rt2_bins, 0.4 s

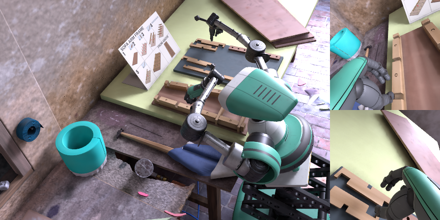R 554 -758 133, 11 -1 -99, -8 -100 0, 40, tips 15 19 125, 24 74 126, 6 75 126, -10 41 66, -22 39 59. L 496 -162 148, 6 -5 -100, -97 -23 -5, 25, tips 15 -27 124, 23 -66 125, 6 -67 125, -10 -40 66, -21 -39 60. Base. Camera 42 1073 1445, 32 -62 -71, -93 -34 -12

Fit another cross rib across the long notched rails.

0 129 114 106 129 127 118 148 128 128 128 128 128 128 128 128 128 128 128 128 128 128 128 128 128 128 128 128 128 188 128 128 128 128 128 128 128 128 128 128 128 128 128 128 128 128 128 128
